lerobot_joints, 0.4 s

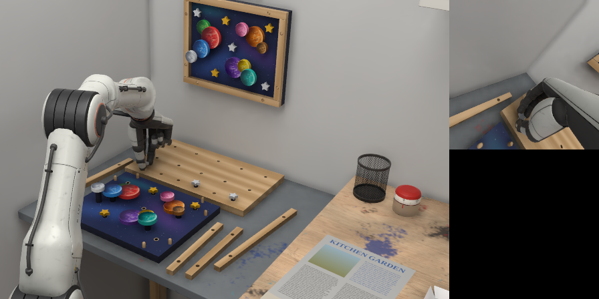R joints -25 29 82 -10 37 -9, 719 327 45, -1 0 -100, 91 41 -1, 13, tips 22 50 176, 33 85 178, 9 84 177, -14 58 85, -30 58 76. Torso joints 340. Base. Camera -470 -688 886, 75 47 -46, 55 -84 3
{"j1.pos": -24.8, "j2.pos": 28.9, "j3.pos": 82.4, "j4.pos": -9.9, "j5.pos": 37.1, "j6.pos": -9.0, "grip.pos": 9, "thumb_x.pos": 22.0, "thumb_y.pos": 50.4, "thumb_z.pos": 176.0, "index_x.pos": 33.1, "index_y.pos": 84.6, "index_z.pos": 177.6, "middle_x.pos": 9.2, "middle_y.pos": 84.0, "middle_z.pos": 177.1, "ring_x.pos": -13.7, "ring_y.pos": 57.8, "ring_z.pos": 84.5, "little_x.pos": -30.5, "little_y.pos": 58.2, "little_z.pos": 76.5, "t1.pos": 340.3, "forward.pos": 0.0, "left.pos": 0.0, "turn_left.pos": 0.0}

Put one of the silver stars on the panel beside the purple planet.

{"j1.pos": -24.7, "j2.pos": 28.2, "j3.pos": 80.9, "j4.pos": -10.5, "j5.pos": 39.7, "j6.pos": -9.8, "grip.pos": 0, "thumb_x.pos": 22.0, "thumb_y.pos": 60.4, "thumb_z.pos": 172.9, "index_x.pos": 33.1, "index_y.pos": 79.6, "index_z.pos": 175.6, "middle_x.pos": 8.5, "middle_y.pos": 77.9, "middle_z.pos": 175.8, "ring_x.pos": -14.7, "ring_y.pos": 60.3, "ring_z.pos": 80.0, "little_x.pos": -30.6, "little_y.pos": 59.5, "little_z.pos": 72.5, "t1.pos": 340.3, "forward.pos": 0.0, "left.pos": 0.1, "turn_left.pos": 0.0}
